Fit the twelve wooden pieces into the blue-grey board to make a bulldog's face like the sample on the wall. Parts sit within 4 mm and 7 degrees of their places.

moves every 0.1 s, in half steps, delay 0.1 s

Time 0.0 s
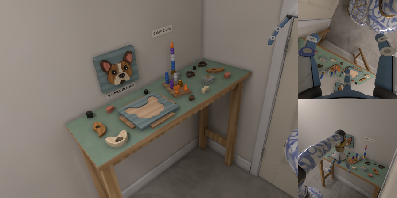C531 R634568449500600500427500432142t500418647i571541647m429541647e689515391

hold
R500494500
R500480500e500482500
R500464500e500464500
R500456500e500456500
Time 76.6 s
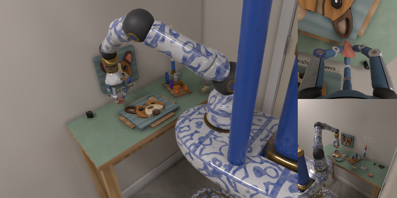C531 R453626480500600500408500460028t500479646i520512646m481511646e494530418

R544506485498568498500e504496472
R536512488498556498500
R526522492500542498500
R517524496500526498500
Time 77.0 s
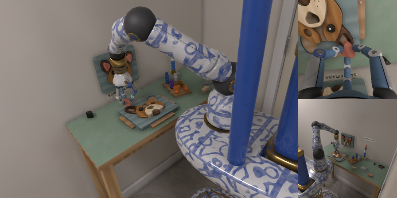C531 R462628476500600500400500509028t500479646i520512646m481511646e495528412

R509522498500512500500
R502516500500504500500
Rt500506498m509497496
hold
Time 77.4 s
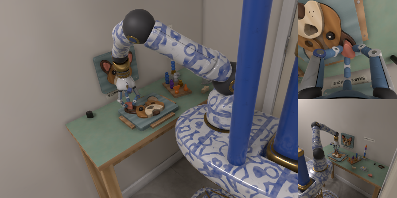C531 R464632476500600500402500522028t500479646i520512646m481511646e494529412

R500500498
hold
hold
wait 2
R502500500500502500500
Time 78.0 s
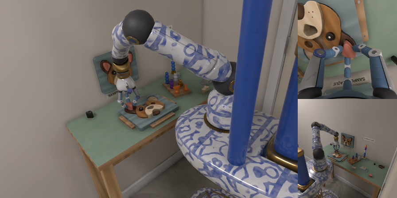C531 R464633476500600500402500521028t500479646i521511646m482511646e494530412

R504504501
R504506501500502500500
R502506500
R500506500
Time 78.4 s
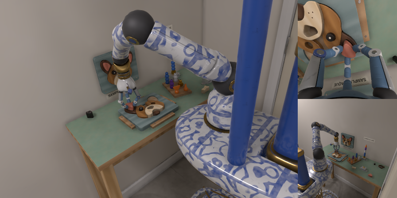C531 R465634476500600500403500523028t500479646i521511646m482511646e494530412

R500508502
R500510502
R500510500
R500510500
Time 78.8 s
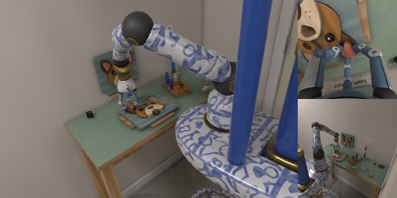C531 R465636476500600500403500523028t500479646i521511646m482511646e493531413

R500508500
Rm508495496
hold
hold
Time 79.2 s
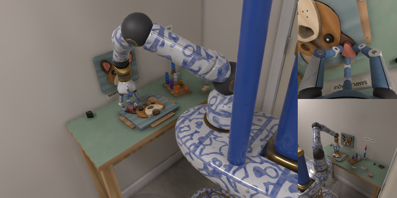C531 R465637476500600500403500523028t500479646i521511646m481511646e492531413

Rt500503499i495498498m504498498
Rt500501500i500500501m500501500
Rt500499500i501500500m499501500
Rt500498500i502501500m499501500
Rt500497500m499501500
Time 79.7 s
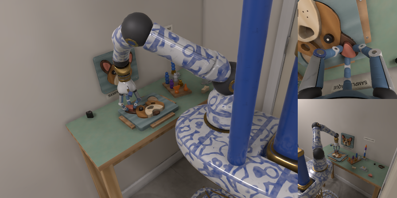C531 R465637476500600500403500523030t500478647i522512647m480512646e492531413

Rt500497500i502501500m498501500
Rt500493500i505503500m494503500
Ri504502500
Rt500495500i503502500
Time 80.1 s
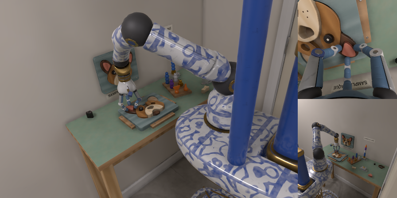C531 R465637476500600500403500523036t500474647i524513647m478513646e492531413

hold
R498498500
R496490499500502500500
R482480500500506500500
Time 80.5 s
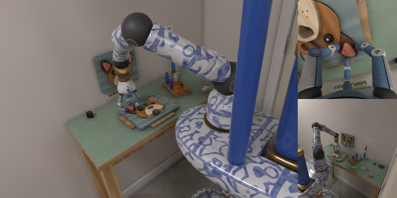C531 R464637476500600500403500523045t500469647i527515647m474515646e492531413

R463466500500510502500e494506488
R440466501502514502500
R418474500502520502500
R404486499502524500500
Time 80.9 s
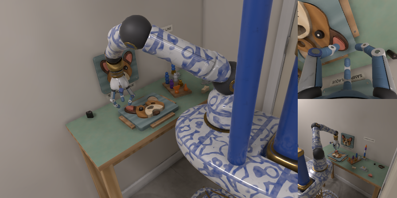C531 R455630476500600501405499531045t500469647i527515647m474515646e491533411

R398496499502524502500
R393500501501526504500
R391500500501526504500
R397500501501524504500
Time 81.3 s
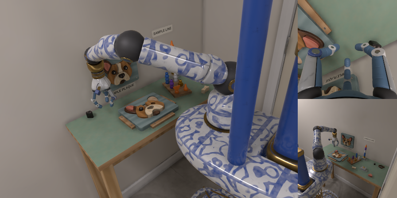C531 R433629476499600502413498549045t500469647i527515647m474515646e485544415

R403502501501524504500
R420504500499520504500
R440510501499514504500
R463512502499508504500
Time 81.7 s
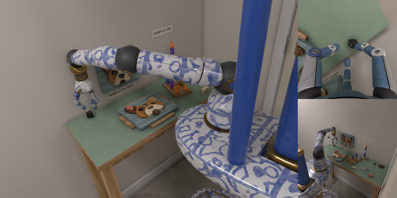C531 R414629476499600503421498562045t500469647i527515647m474515646e481559426

R481512502499504504500
R494508501
hold
hold
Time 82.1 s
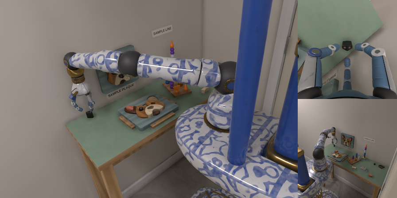C531 R410632476498600503423496564045t500469647i527515647m474515646e481565432

R500500502
hold
hold
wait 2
R500504500
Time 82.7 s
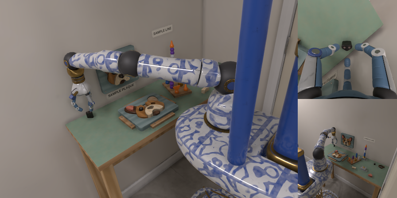C531 R410632476497600503423496564045t500469647i527515647m474515646e481565432

R500510500
R502516500502500500500
R502520500
R500522500
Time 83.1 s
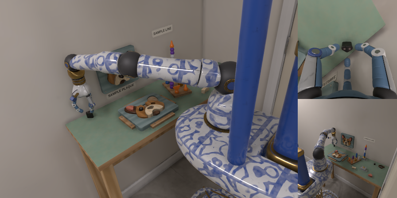C531 R410635476497600503423496564045t500469647i527515647m474515646e481566432

R500524500
R500520502
R500514500
hold
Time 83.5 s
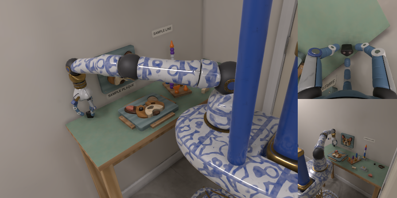C531 R410639476497600503423496564045t500469647i527515647m474515646e480568431

hold
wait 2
Rt500503500i497499500m502499500
Rt500508500i492496500m507496500
Rt500512500i489494500m510494500
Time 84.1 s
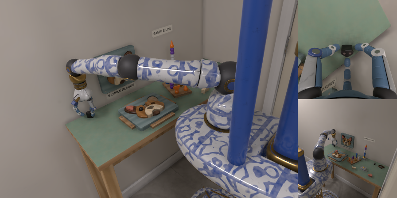C531 R410640476497600503423496564043t500470647i526515647m474515646e480568431

Rt500511500i490494500m510494500
Rt500503499i496498498m503498499
Rt500504497i493496496m507496496
Rt500506497i491496495m509495495
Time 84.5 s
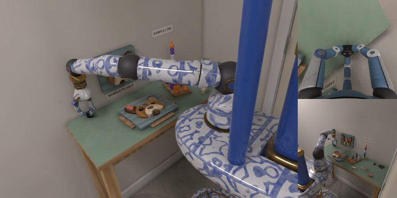C531 R410639476497600503423496564027t500479647i519511647m480511647e480568431

R504492501500504500500
R510480500500508500500t500505498i492497497e498486483
R525460497500520500500
R542440497500534500500
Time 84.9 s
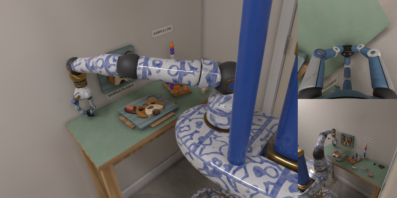C531 R412637476497600503426496567026t500480646i518510646m481511646e480567430

R562430496498552500500
R579436495498566500500
R592456494498576498500e519436435
R596476493499580496500e518456438
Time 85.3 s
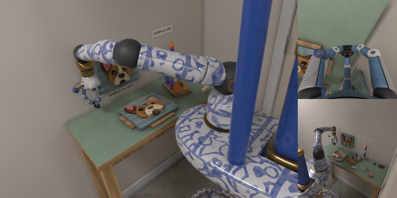C531 R426624475497600503459496591026t500480646i518510646m481511646e483551417

R597490495499582496500e516466446
R597496495498582498500e515472452
R597500495498580498500e514480456
R595500495499580496500i492498497e513486462
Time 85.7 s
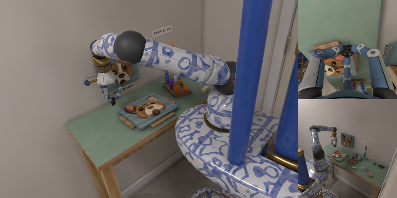C531 R446622474499600502517498598026t500480646i518510646m481511646e486542405

R595500495499580496500e512490466
R598500493501582496500e509492467
R598500493501582496500e509496469
R595500495501580496500e506500475
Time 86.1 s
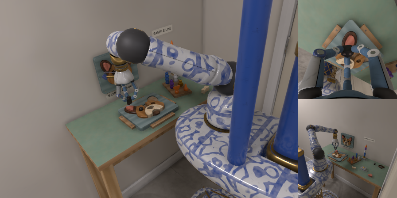C531 R467622472501600501569498572026t500480646i518510646m481511646e489538397

R591504498501576496500e502506482
R580508498501568496500e499510487
R562516498501552496500
R546524498501536496500
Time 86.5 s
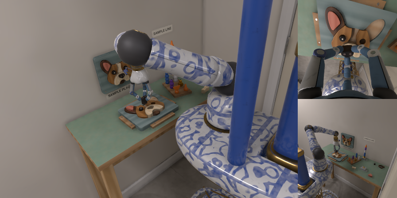C531 R485623471502600500596498527026t500480646i518510646m481511646e490539393

R525524499501520496500
R510520500500510498500
Ri492499497m509495496
R500504500
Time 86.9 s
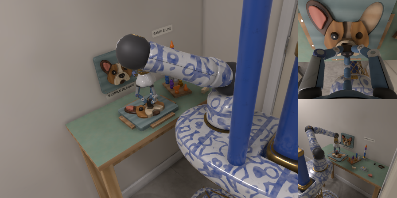C531 R490628471504600500599496514026t500480646i518510646m481511646e489541393

hold
hold
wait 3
R500502500
R500504500
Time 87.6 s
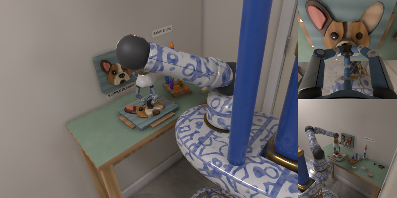C531 R490628471504600500599496514026t500480646i518511646m481511646e489541393

R500506502
R500506502
R500506500
R500508500500502500500
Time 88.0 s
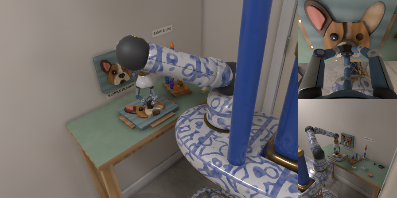C531 R490630471504600500599496514026t500480646i518511646m481511646e488542393

R500510500
R500510500
R500510500
R500510500
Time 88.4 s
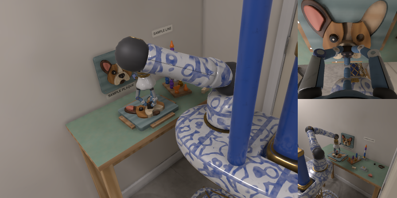C531 R489632471504600500599496513026t500480646i518511646m481511646e488543394

R500510500
R500510500
R502506500
R502504500i493498498m510496496
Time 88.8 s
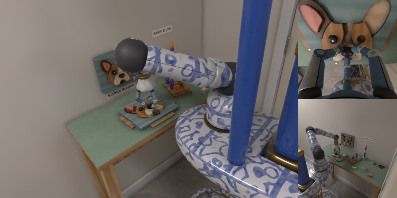C531 R489634471504600500599496513026t500480646i518511646m481511646e487544394

R500502500
hold
R500500500
hold
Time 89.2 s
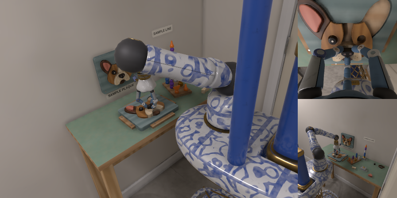C531 R489635471504600500599496513026t500480646i518511646m481511646e487544394

hold
Rt500502500i496499499m505498498
Rt500499500i499500500m501500500
Ri501501500m499500500
Rt500498500i501501500m499501500
Rt500498500i502501500m498501500
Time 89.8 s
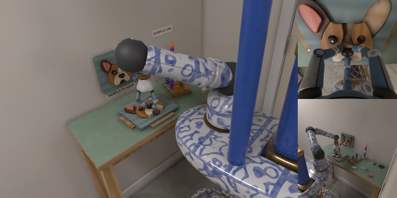C531 R489635471504600500599496513029t500479646i519511647m480512647e487544394

Rt500497500i502502500m498501500
Rt500496500i504502500m497502500
Rt500496500
Rm498501500
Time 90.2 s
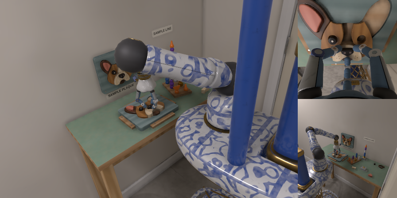C531 R489635471504600500599496513035t500475646i522513647m477513647e487544394

hold
R502496498t500499501
R505490495500500502500
R512476490501500504500e509486486
R520460486501500506500
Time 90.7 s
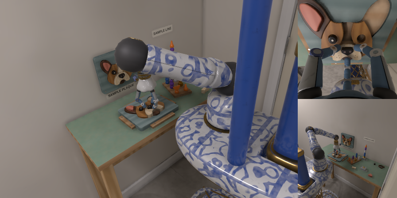C531 R490634470503600500599497513039t500472647i524514647m476514647e488543394

R518456486
R512466490500500502500
R505480497
R500490500
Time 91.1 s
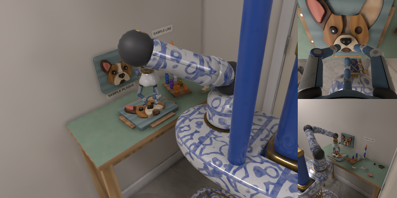C531 R493626468500600500599500513039t500472647i524514647m476514647e492538390

hold
R500500500
hold
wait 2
B500497500
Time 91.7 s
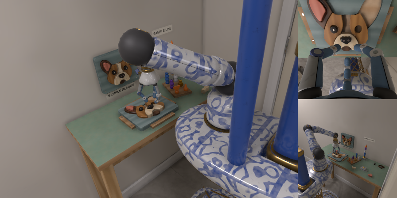C531 R493625467500600500599500513039t500472647i524514647m476514647e492537390

B499490500
B498479501
B497468501
B496459501
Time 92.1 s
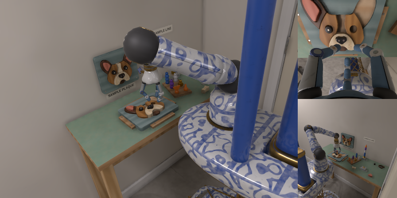C531 R498625471500600500599500513039t500472647i524514647m476514647e495537393

B495453501
B495448501
B495446501
B495446501
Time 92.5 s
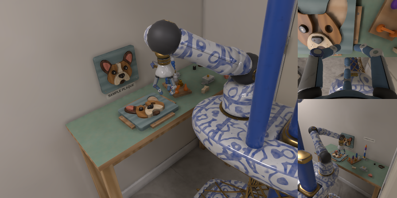C531 R514625483500600500599500514039t500472647i524514647m476514647e511537404

B496450501
B496455501
B496463501
B497472501
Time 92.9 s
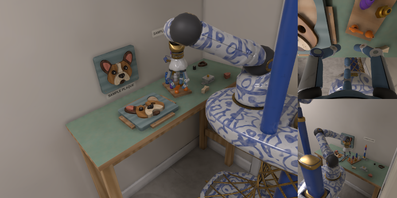C531 R530625496500600500599500514039t500472647i524514647m476514647e528537418

B499482501
hold
hold
hold
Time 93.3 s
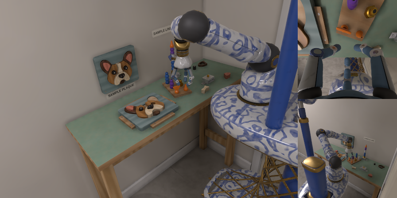C531 R535625500500600500599500514039t500472647i524514647m476514647e535537423

hold
hold
hold
hold
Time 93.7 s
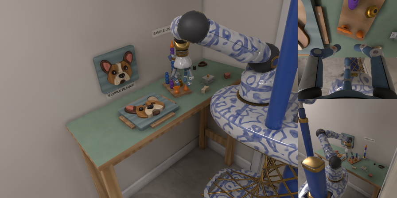C531 R535625500500600500599500514039t500472647i524514647m476514647e534537423

R503500505500498500500t500495500i505503500m495502500
R506500512500492500500t500489500i510506500m490505500
R514500530500478500500t500484500i514508500m486508500
R523498552500464500500t500483500i515508500m485509500
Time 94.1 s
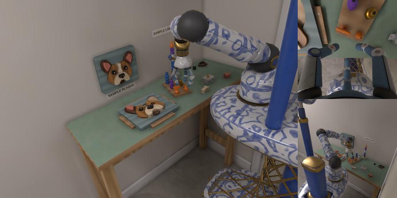C531 R536625502500600500598500519052t500465647i530517647m470517647e534537424

R533498579500446500500
R541500599500432500500e496482608
R549500611500424500500e504488620
R552498616500420500500e513490624
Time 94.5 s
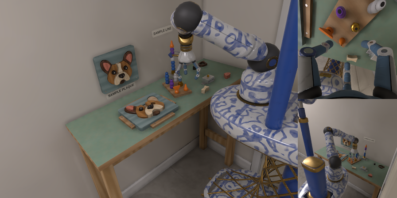C531 R544625520500600500582500557080t500451647i542524647m458524647e533533441

R552498616500418500500e522494622
R552500616500418500500e530498620
R552504616502418502500e537506617
R551508618502418502500e542514614
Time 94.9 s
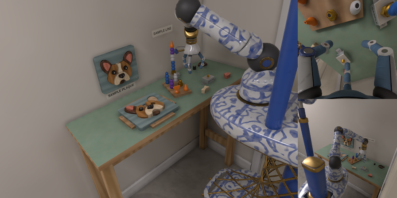C531 R555625545500600500535500594081t500451647i542524647m458524647e538532468

R551512618502418500500e547524611
R552516616502418500500e551532608
R552518616502418502500e560540606
R551522618502418502500e567550601
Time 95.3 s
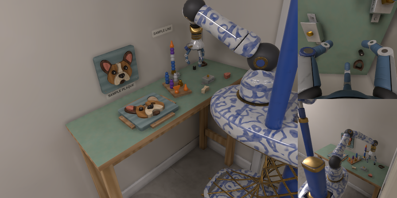C531 R566627570500600499475501597081t500451647i542524647m458524647e548537492

R548524613502422500500
R546524607502426500500
R538522586502440502500
R529520564503454503500
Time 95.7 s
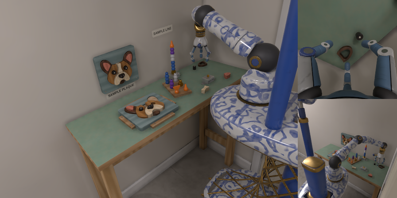C531 R577632593501600499427501568081t500451647i542524647m458524647e564549513

R516518538504472501500
R506514520502486500500
R498510508
R500506502
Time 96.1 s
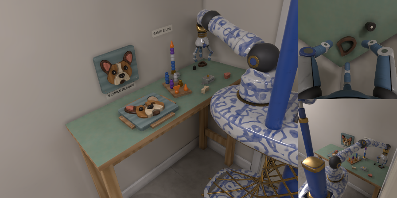C531 R581635601500600500416500554081t500451647i542524647m458524647e574558521

hold
hold
hold
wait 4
R500504500
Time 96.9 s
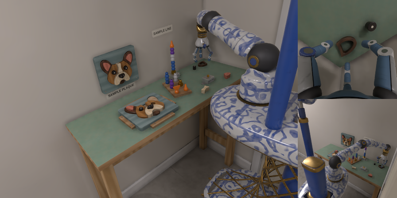C531 R580636601500600500416500554081t500451647i542524647m458524647e574558521

R500510500
R500518500500498500500
R500522500
R500524500
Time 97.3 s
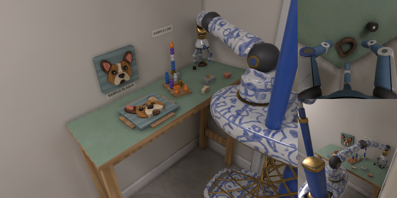C531 R580639601500600500415500553081t500451647i542524647m458524647e574559521

R500524500
R500520500
R500514498
hold
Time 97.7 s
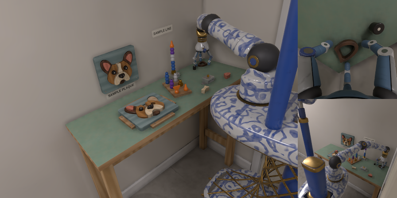C531 R580643601500600500415500553081t500451647i542524647m458524647e574562522

hold
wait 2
Rt500503500i498499500m502499500
Rt500508500i493496500m507496500
Rt500512500i490494500m510494500
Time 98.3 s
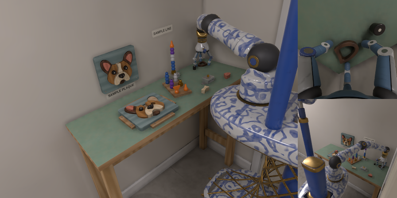C531 R580644600500600500415500553080t500452647i542524647m458524647e574562522

Rt500501500i498499500m502499500
Rt500505499i493496499m507496499
Rt500509498i489494497m511494498
hold
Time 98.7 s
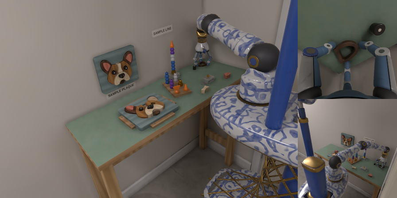C531 R580644600500600500415500553064t500459647i534519647m465520646e574562522

R499492496500502500500t500509498m509494498
R496482489500506500500
R491458469500512500500i494496499m507493498e465456472
R481436447500522500500
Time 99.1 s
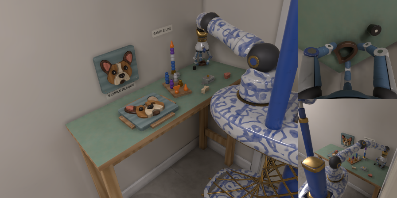C531 R580641599500600500417500556058t500461647i531518646m468520646e573560521

R471418420500534500500
R465414400498542500500
R457426390498548498500i495495498m506492498e438416402
R451446389497550497500e441436398
